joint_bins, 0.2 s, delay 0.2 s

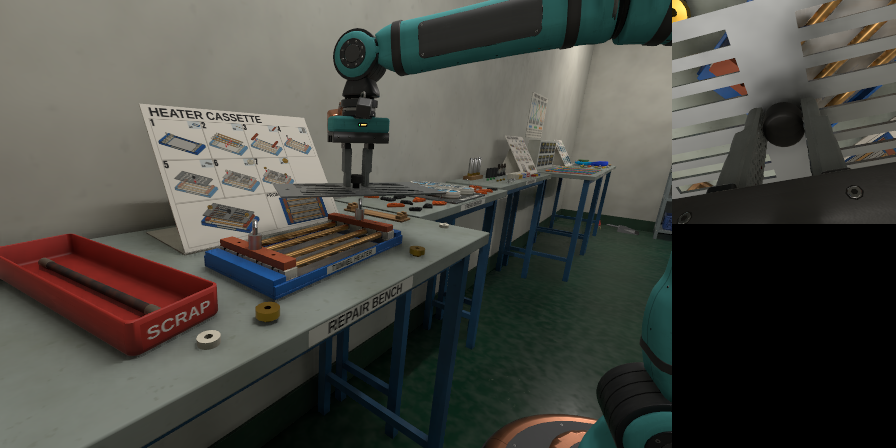R joints -42 -5 102 0 83 51, 465 366 134, 0 -1 -100, 14 99 -1, 27. Camera -136 673 217, 89 -39 -25, -40 -92 3

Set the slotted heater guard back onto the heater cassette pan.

121 132 125 128 127 105 40
